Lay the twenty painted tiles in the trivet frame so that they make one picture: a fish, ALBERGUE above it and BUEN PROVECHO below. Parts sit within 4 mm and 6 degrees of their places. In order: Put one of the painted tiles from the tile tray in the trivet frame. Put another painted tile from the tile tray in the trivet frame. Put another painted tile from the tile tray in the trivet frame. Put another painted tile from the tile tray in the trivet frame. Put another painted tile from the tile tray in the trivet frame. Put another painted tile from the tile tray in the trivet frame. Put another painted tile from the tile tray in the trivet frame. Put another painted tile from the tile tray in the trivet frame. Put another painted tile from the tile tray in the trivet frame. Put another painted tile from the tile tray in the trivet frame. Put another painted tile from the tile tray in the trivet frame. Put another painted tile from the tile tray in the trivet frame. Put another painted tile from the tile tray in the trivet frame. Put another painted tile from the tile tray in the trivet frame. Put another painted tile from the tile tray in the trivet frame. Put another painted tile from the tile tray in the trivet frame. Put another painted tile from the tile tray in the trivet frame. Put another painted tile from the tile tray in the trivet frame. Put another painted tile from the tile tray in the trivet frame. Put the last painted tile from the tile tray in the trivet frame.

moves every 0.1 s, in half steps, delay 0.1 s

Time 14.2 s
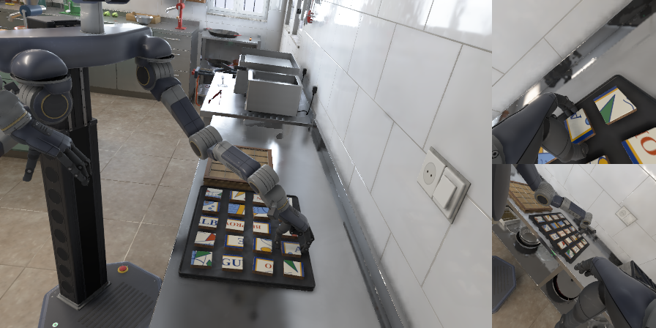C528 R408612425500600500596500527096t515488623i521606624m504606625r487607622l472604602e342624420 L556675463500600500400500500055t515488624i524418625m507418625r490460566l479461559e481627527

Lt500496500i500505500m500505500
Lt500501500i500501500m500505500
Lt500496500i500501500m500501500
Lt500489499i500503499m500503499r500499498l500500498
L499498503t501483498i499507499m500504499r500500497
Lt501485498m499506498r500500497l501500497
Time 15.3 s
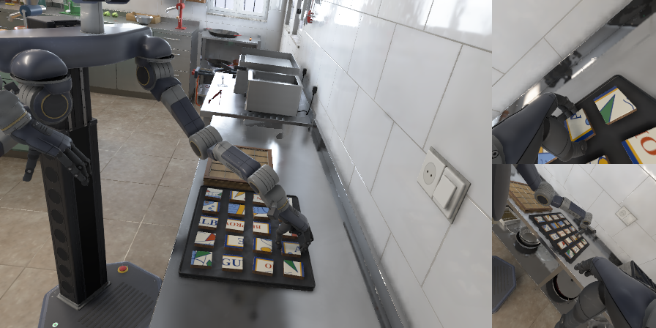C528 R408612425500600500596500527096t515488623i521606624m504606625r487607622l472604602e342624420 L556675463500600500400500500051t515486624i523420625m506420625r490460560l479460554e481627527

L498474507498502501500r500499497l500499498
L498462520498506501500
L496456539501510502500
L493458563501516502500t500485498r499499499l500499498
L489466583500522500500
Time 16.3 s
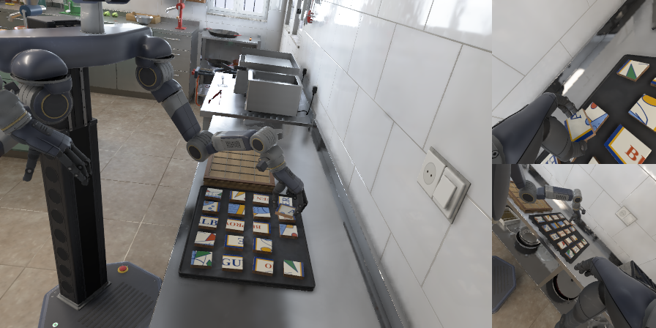C528 R408612425500600500596500527096t515488623i521606624m504606625r487607622l472604602e342624420 L552662500499600500407499536051t515486624i523420625m506420625r490458556l478459551e475644555

L487498614501532502500
L487500614501530502500e476514556
L488500611501532502500
L488500611501532502500
L486498612503532501500
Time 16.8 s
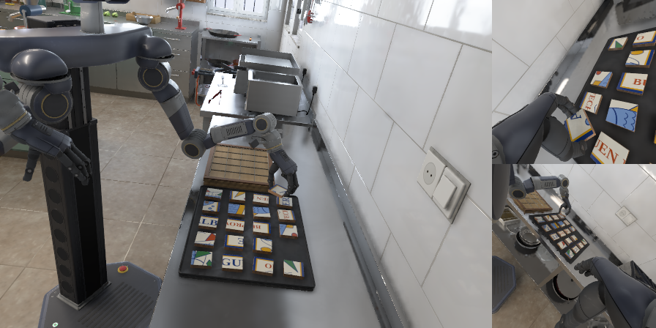C528 R408612425500600500596500527096t515488623i521606624m504606625r487607622l472604602e342624420 L548662533497600501423497564051t515486624i523420625m506420625r490458556l478459551e468648569

L487500614503532501500
L488500613501532502500
L488498611501532502500
L486498612502532499500
L486500612502532499500
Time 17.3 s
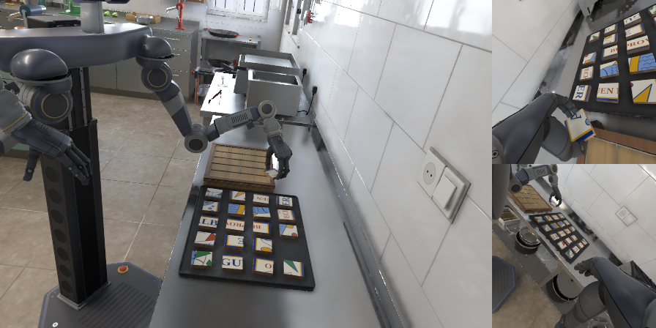C528 R408612425500600500596500527096t515488623i521606624m504606625r487607622l472604602e342624420 L545662561497600503443496582051t515486624i523420625m506420625r490458556l478459551e468646580

L486500612503530501500
L488498611503530501500
L488498611502532499500
L486498612502532499500
L486500612503532501500
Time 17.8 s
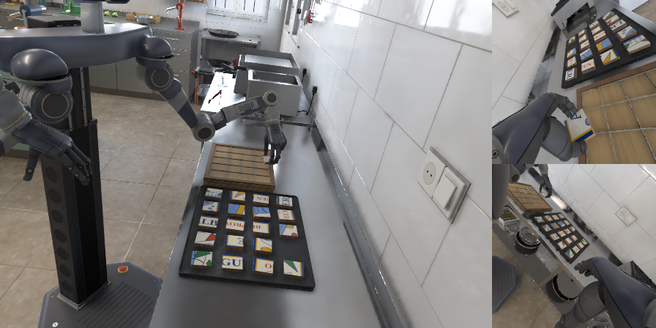C528 R408612425500600500596500527096t515488623i521606624m504606625r487607622l472604602e342624420 L542662595498600505472495596051t515486624i523420625m506420625r490458556l478459551e472637593

L486504612503532501500
L487510607502530499500
L487516597502528499500
L489520582502524499500
L492522559502516499500
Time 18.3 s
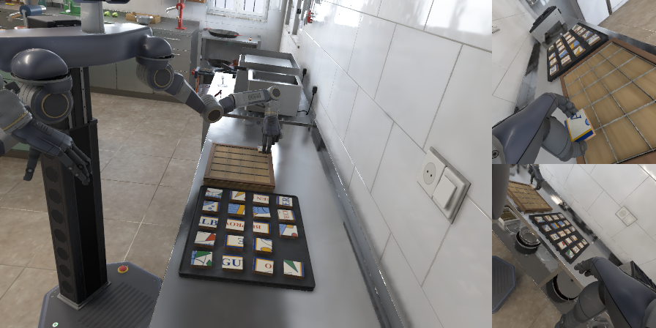C528 R408612425500600500596500527096t515488623i521606624m504606625r487607622l472604602e342624420 L539667621499600506497494600051t515486624i523420625m506420625r490458556l478459551e478621606

L493520538502510499500
L495512518502506499500
L496506508500504500500
L499500503500502500500
L498498501
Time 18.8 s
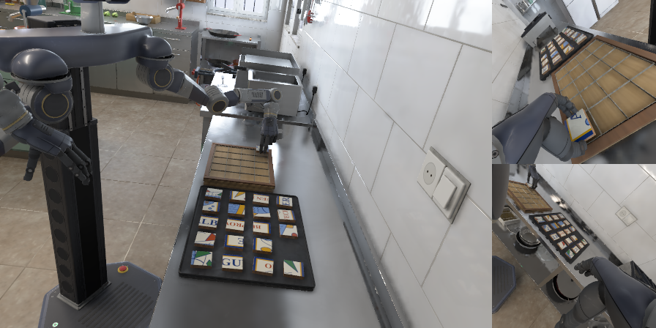C528 R408612425500600500596500527096t515488623i521606624m504606625r487607622l472604602e342624420 L539669625500600506501494600051t515486624i523420625m506420625r490458556l478459551e481614608

hold
hold
L497498499
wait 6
L496498499501498497500
L491500499
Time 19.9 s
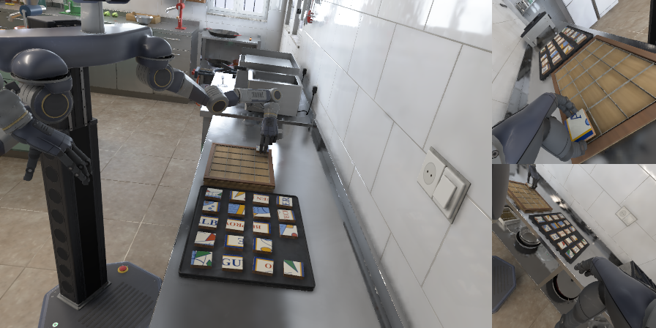C528 R408612425500600500596500527096t515488623i521606624m504606625r487607622l472604602e342624420 L539669625500600507501493600051t515486624i523420625m506420625r490458556l478459551e480616608

L491504499501500497500
L496508499
L500512500
L499512498
L499508498
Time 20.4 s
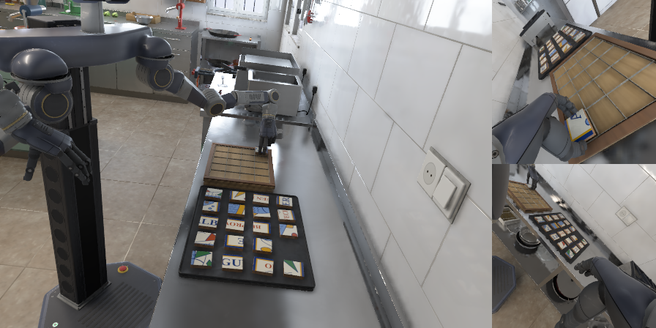C528 R408612425500600500596500527096t515488623i521606624m504606625r487607622l472604602e342624420 L538672625501600507501493600051t515486624i523420625m506420625r490458556l478459551e478618608

L497506499
hold
hold
hold
Lt501489499i500506500m500506499r500499500
L498498501t500496500i500502500m500502500
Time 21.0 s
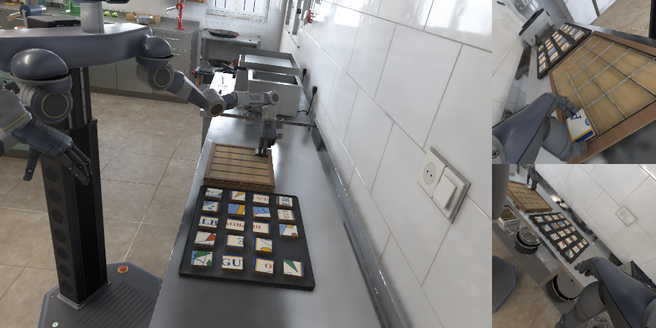C528 R408612425500600500596500527096t515488623i521606624m504606625r487607622l472604602e342624420 L538673624501600507501493600051t515486624i523420625m506420625r490458556l478459551e478618607

Lt500501500i500499500m500499500r500501500
Lt500502500i500498500m500498500r500501500
L497490499t500503500i500497500m500497500
L497482497t500504500i500496500m500496500
L494474487498496501500t500509500i500492500m500492500r500500503l500500503
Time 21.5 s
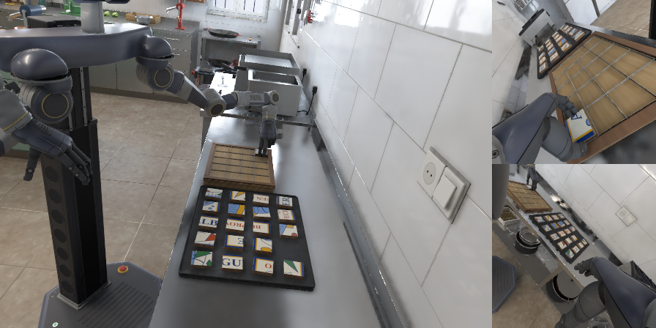C528 R408612425500600500596500527096t515488623i521606624m504606625r487607622l472604602e342624420 L538672624501600507501493600057t515489624i524417625m506417625r490458556l478459551e478619607

L489468472498490501500t500507500r500501504l500501503
L481470449500484500500r500501508l501502506e462560485
L475474428500478500500l500501504
L469480411498472501500l500500503
L465484400497468499500r500500502l500500502
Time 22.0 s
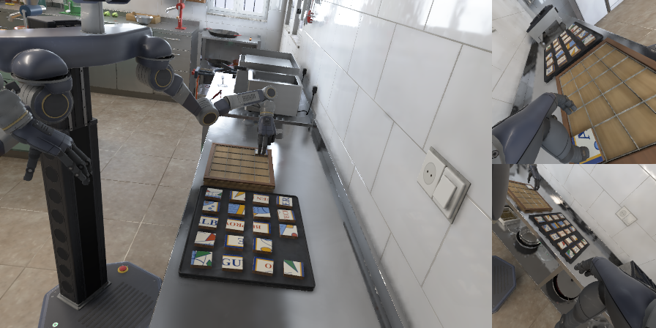C528 R408612425500600500596500527096t515488623i521606624m504606625r487607622l472604602e342624419 L534665611500600507487493599072t515497624i524410625m506410625r490460564l478460557e468635601

L464492396497466499500
L464496396496466501500r500500501
L464496396496468501500l500500501
L467498397498468501500
L467498397497468499500
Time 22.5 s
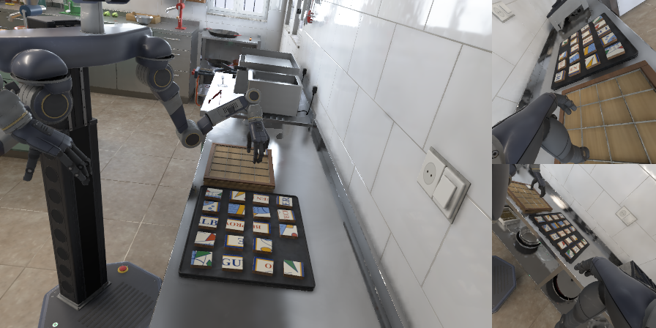C528 R408612425500600500596500527096t515488623i521606624m504606625r487607622l472604602e342624419 L524663583498600505457495590072t515497624i524410625m506410625r490460566l478460558e455651583

L465498398497466499500
L465498398498466501500
L464498396498468501500l501501501
L465498398497468499500
L465498398497468499500
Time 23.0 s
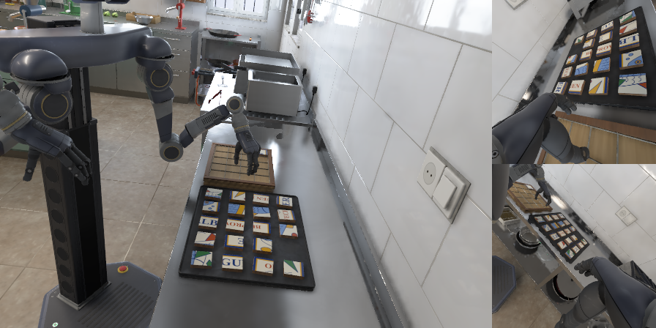C528 R408612425500600500596500527096t515488623i521606624m504606625r487607622l472604602e342624419 L514663551498600503429497570072t515497624i524410625m506410625r490460566l479461560e439658568

L465498398497466499500
L465500398497466499500
L465500398497468499500
L465498398497468499500
L465498398497466499500
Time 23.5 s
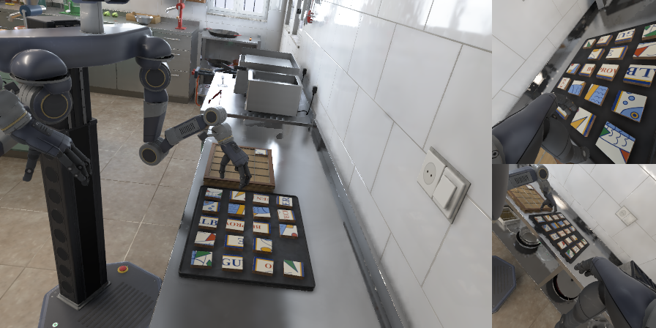C528 R408612425500600500596500527096t515488623i521606624m504606625r487607622l472604602e342624419 L505663526498600501412498548072t515497624i524410625m506410625r490460566l479461560e429659564

L467500399497466499500
L467504399498466501500e574494501
L466510402500466500500e591490487
L469518411499470498500e582486473
L472522421497474499500
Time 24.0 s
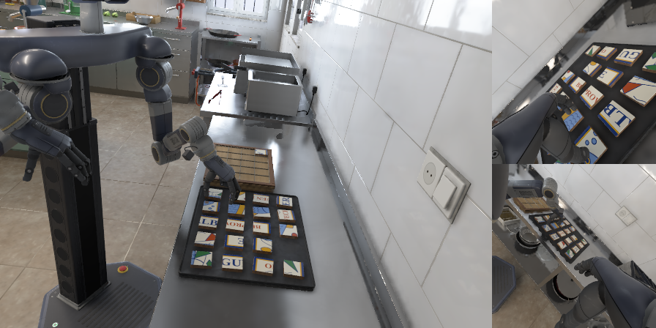C528 R408612425500600500596500527096t515488623i521606624m504606625r487607622l472604602e342624419 L495665495500600501401500517072t515497624i524410625m506410625r490460566l479461560e448657562

L479522442498480501500
L486520463498486501500
L494516481498492501500
L498510492
hold
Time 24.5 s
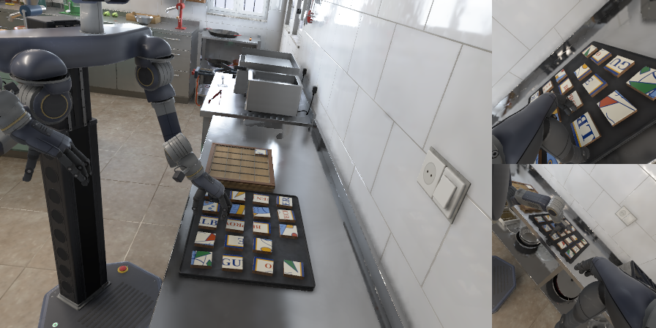C528 R408612425500600500596500527096t515488623i521606624m504606625r487607622l472604602e342624419 L492670485500600500400500505072t515497624i524410625m506410625r490460566l479461560e454655556

hold
hold
L497510505t500495500i500506500m500505500
L498522507
L498524507t500495500m500505500
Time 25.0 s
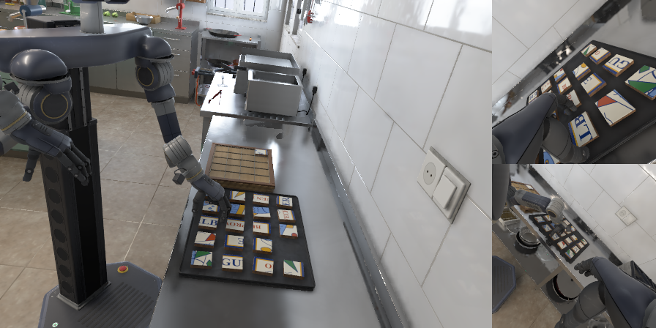C528 R408612425500600500596500527096t515488623i521606624m504606625r487607622l472604602e342624419 L492673486500600500400500505063t515493624i524415625m506414625r490460566l479461560e452655557

L499518504t500495500i500505500m500505500
L499510503t500495500i500505500m500505500
Lt500495500i500505500m500505500
Lt500496500i500505500m500505500
Lt500501500i500500501m500505500
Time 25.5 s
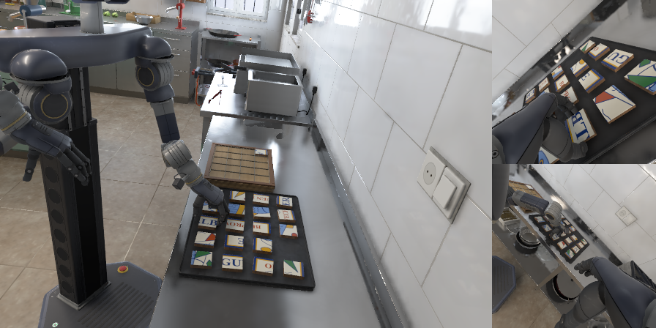C528 R408612425500600500596500527096t515488623i521606624m504606625r487607622l472604602e342624419 L492675486500600500400500505053t515489624i524420625m506420626r490460566l479461560e450656558

Lt500497500i500501500m500501500
Lt501490499i500503499m500503499r500500498l500499498
Lt501484499i499507499m500505499r500500497l501500497
Lm500506498
Lt501484498i499509499m500508498r500500497l501500497
Lr500500497
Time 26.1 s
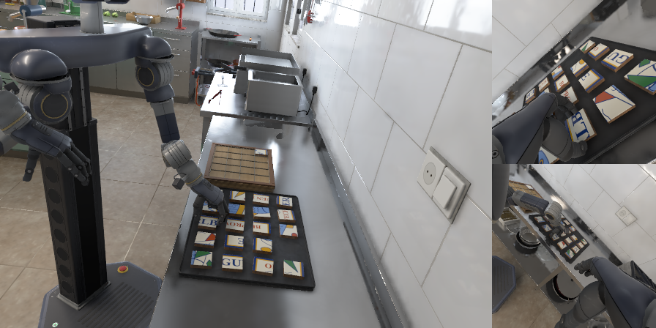C528 R408612425500600500596500527096t515488623i521606624m504606625r487607622l472604602e342624419 L492675486500600500400500505051t515487624i524421625m506421625r490460562l479461556e450656558

L501496502l500500498
L501488502t500485498r500500497l500500498
L499476504
L503464516500504500500r500499497l500499498
L510456530500510500500
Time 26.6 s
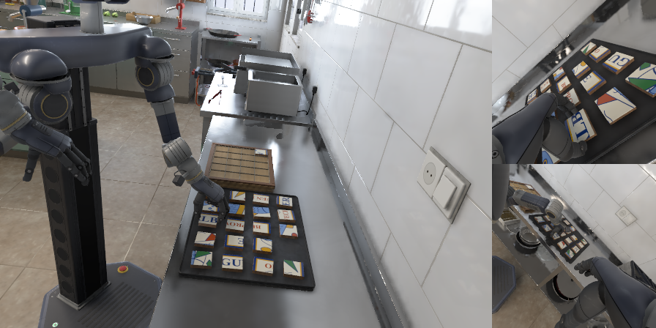C528 R408612425500600500596500527096t515488623i521606624m504606625r487607622l472604602e342624419 L493669488500600500400500507051t515487624i524421625m507421625r491459558l479460553e452655557

L519458553499516503500
L524466572499524503500t501485498r499499498l500499499
L531474589501530502500
L534482598501534502500
L535490602501536502500r500498499l500499499
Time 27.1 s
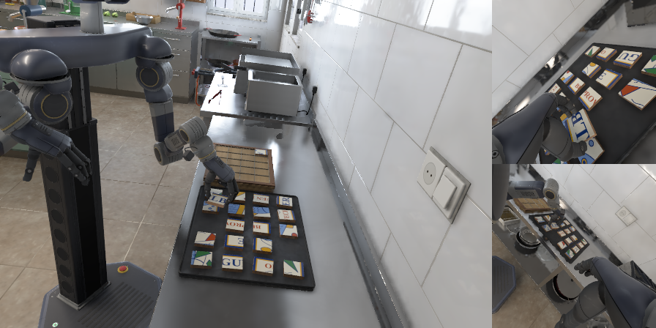C528 R408612425500600500596500527096t515488623i521606624m504606625r487607622l472604602e342624419 L500662509497600500406497533051t515487624i524421625m507421625r490458556l478459552e439658565

L538496603503536501500
L538500603503536501500
L537500601503538503500
L535500602503538503500
L536500604503536501500
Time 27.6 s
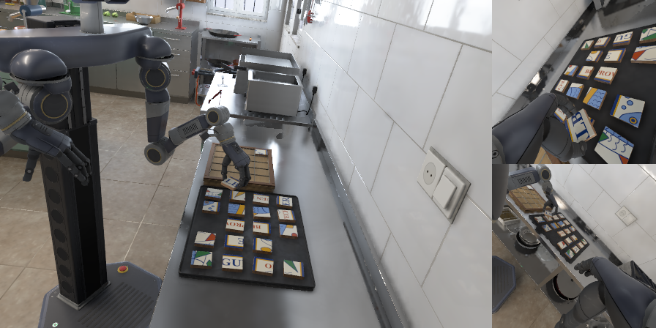C528 R408612425500600500596500527096t515488623i521606624m504606625r487607622l472604602e342624419 L510662534495600503420494560051t515487624i524421625m507421625r490457556l478458551e437658566

L535500602503536501500e548490537
L535498602503536501500
L535498602504536501500
L537500600504536501500
L537500601503536503500
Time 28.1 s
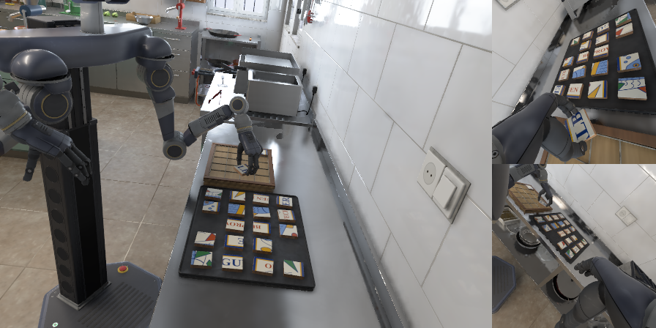C528 R408612425500600500596500527096t515488623i521606624m504606625r487607622l472604602e342624419 L520662562495600507444492583051t515487624i524421625m507421625r490457556l478458551e450654578

L535498602503536503500
L535498602504536501500
L535500600504536499500
L535504600504536501500
L534508598504536501500
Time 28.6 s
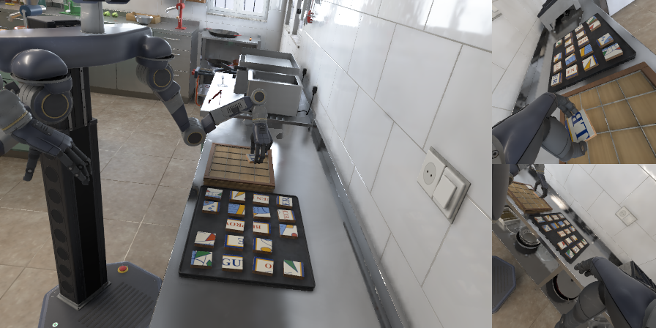C528 R408612425500600500596500527096t515488623i521606624m504606625r487607622l472604602e342624419 L531663592497599512479488597051t515487624i524421625m507421625r490457556l478458551e465642593

L531514589504532499500
L525518576504528499500
L519520557504522499500
L513518540502514499500
L505512522502508499500
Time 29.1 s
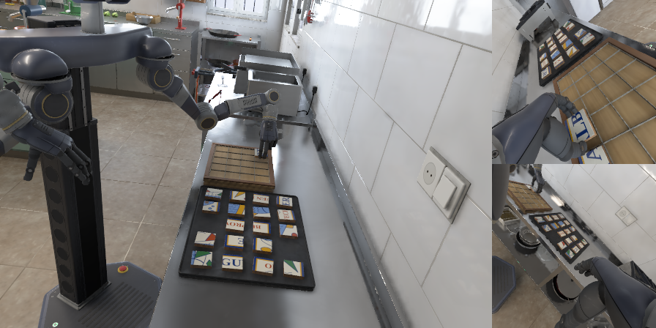C528 R408612425500600500596500527096t515488623i521606624m504606625r487607622l472604602e342624419 L537668608499599514499486599051t515487624i524421625m507421625r490457556l478458551e473630602

L501506508
L499502503
L498500501500500500500
hold
hold
hold
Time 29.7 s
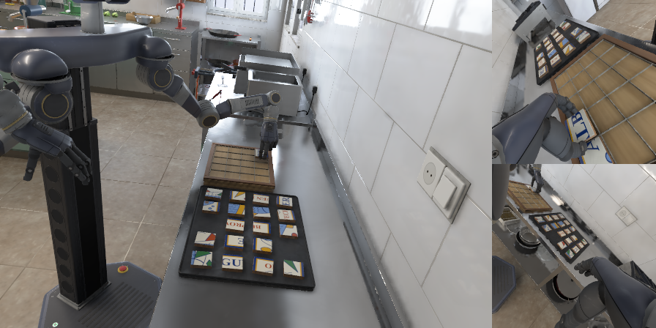C528 R408612425500600500596500527096t515488623i521606624m504606625r487607622l472604602e342624419 L538669610500599514500486599051t515487624i524421625m507421625r490457556l478458551e473630602

hold
L497498497
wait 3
L499504498
L501510497
L501512497
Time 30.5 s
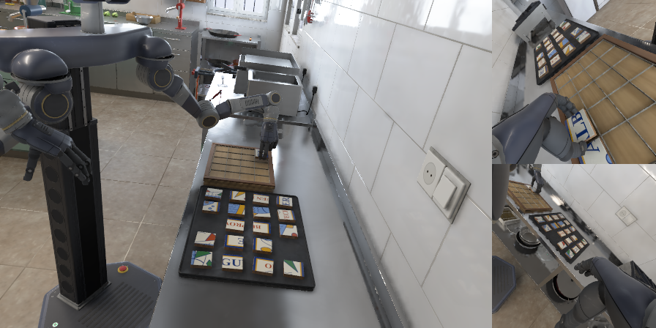C528 R408612425500600500596500527096t515488623i521606624m504606625r487607622l472604602e342624419 L538670609500599514500486599051t515487624i524421625m507421625r490457556l478458551e473630602

L500512500
L498510501
L497506499
hold
hold
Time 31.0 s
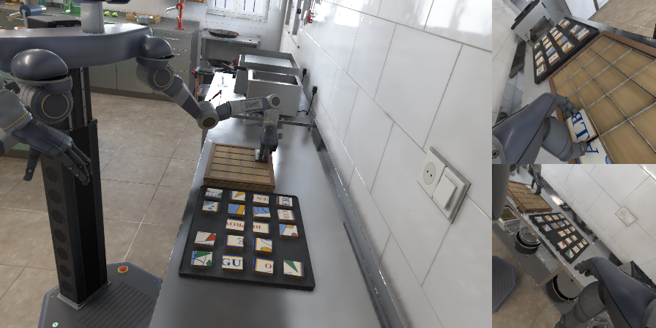C528 R408612425500600500596500527096t515488623i521606624m504606625r487607622l472604602e342624419 L538672609500599514500486599051t515487624i524421625m507421625r490457556l478458551e473630601

hold
Lt501492500i500504500m500504500
L498498501t500499500i500499500m500500501
Lt500502500i500498500m500498500
L498496501t500503500i500497500m500497500
L498490501t500504500i500497500m500496499
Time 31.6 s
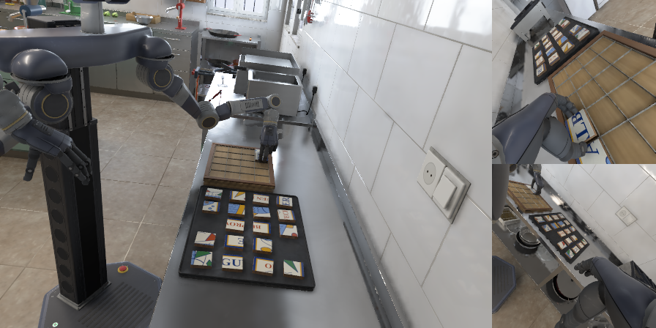C528 R408612425500600500596500527096t515488623i521606624m504606625r487607622l472604602e342624419 L538672609500599514500486599056t515490624i524419625m507419626r490457556l478458551e473630601

L499482498t500507500i500492500m500492500r500501502l500501501
L502474487t500507500i500492500m500492500r500504504l500500503e501494504
L505470471497502499500r500501505l500501503
L509470451t500502500r500501503l501502506
L513474431496502499500r500499505
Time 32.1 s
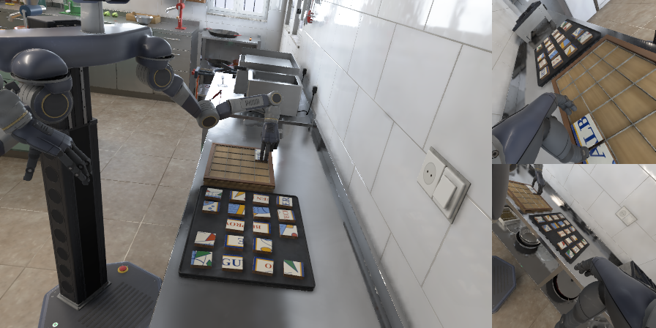C528 R408612425500600500596500527096t515488623i521606624m504606625r487607622l472604602e342624420 L539667604500599513501487599072t515497624i524410625m507410626r490459560l478459554e474630601

L518482412494502500500l500500503
L520488401494502500500l500500502
L522494398496502499500r500500502
L522496398496502499500
L522498398494504500500r500501501l501500501
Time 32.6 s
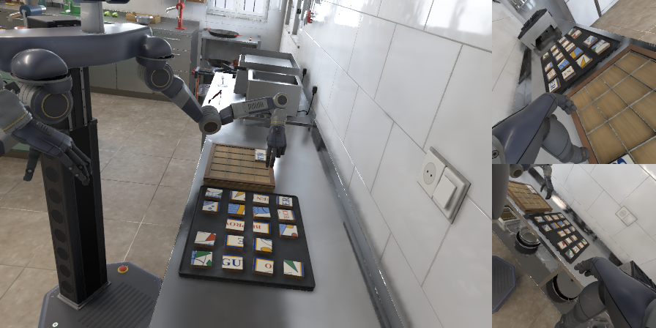C528 R408612425500600500596500527096t515488623i521606624m504606625r487607622l472604602e342624420 L545663579501600509503491600072t514497624i524410625m507410626r490459565l478461559e479633591

L522498398494504500500r500501501
L520498401494502500500
L522498400494502500500
L522504398494502500500
L520510401494502500500
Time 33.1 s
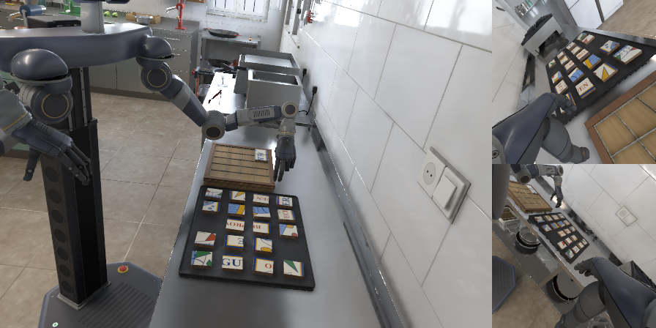C528 R408612425500600500596500527096t515488623i521606624m504606625r487607622l472604602e342624420 L551663551500600504506496600072t514497624i524410625m507410626r490460566l479461560e485632579

L519516410496502499500
L517520423495502497500
L511524444
L507522462497502499500
L504514480
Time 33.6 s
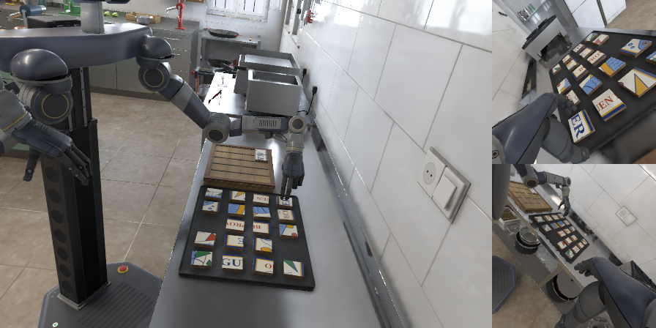C528 R408612425500600500596500527096t515488623i521606624m504606625r487607622l472604602e342624420 L556669529500600501507499600072t514497624i524410625m507410626r490460566l479461560e488630570

L502508493
hold
L498500501
hold
hold
L499510503498500501500t501495500i500505500m500505500
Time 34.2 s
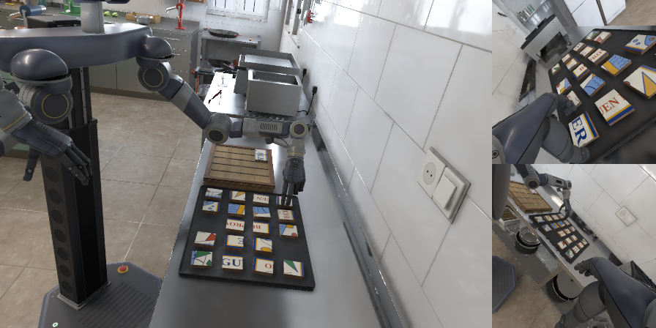C528 R408612425500600500596500527096t515488623i521606624m504606625r487607622l472604602e342624420 L556670527500600500508500600072t514497624i524410625m507410626r490460566l479461560e489630569

L499522504
L499522503i500505500m500505500
L500516500500498500500t500496500i500505500m500505500
Lt500496500i500505500m500505500
Lt500496500i500505500m500505500
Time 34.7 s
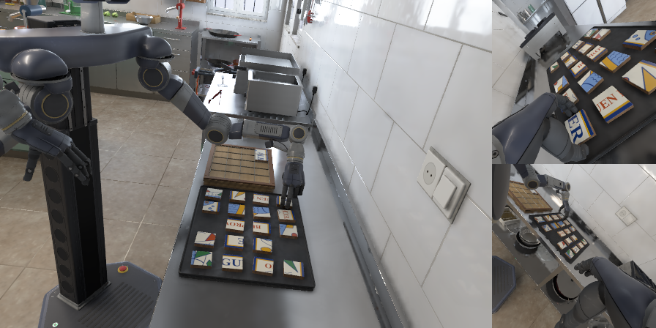C528 R408612425500600500596500527096t515488623i521606624m504606625r487607622l472604602e342624420 L557675528500600499507501600060t515491624i524417625m507417626r490460566l479461560e488631569

Lt500496500i500505500m500505500
L499500503t500496500i500505500m500505500
Lt499500500i500501500m500501500
Lt500494500i500502500m500502499r500500499
Lt501488499i499504499m500504498r500500497l500500497
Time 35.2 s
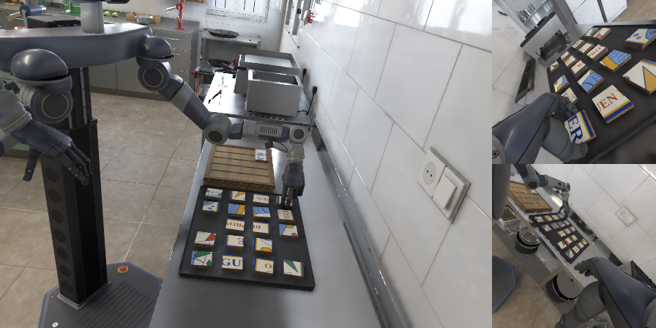C528 R408612425500600500596500527096t515488623i521606624m504606625r487607622l472604602e342624420 L557675528500600499507501600054t515490624i524421625m507421626r490460566l479461560e488631569

Lt501484498i499506499m499507498
Lr500500497
Lt501485498i499508499m500508498r500500497l501500498
L498496501l501499498
L498488501m500508499r500500497l501499498
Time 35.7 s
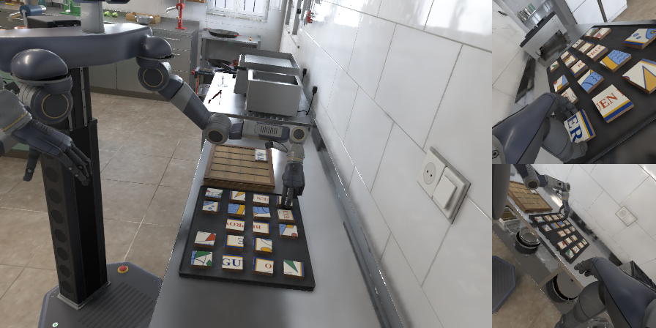C528 R408612425500600500596500527096t515488623i521606624m504606625r487607622l472604602e342624420 L557675528500600499507501600051t515488624i523421625m507421625r490460561l479460556e488631569

L497476503r500500497l500500498
L496462508500494500500e499500515
L495454512500484500500r500499497l500500498e494506519
L492456520498472501500
L490464528498462501500
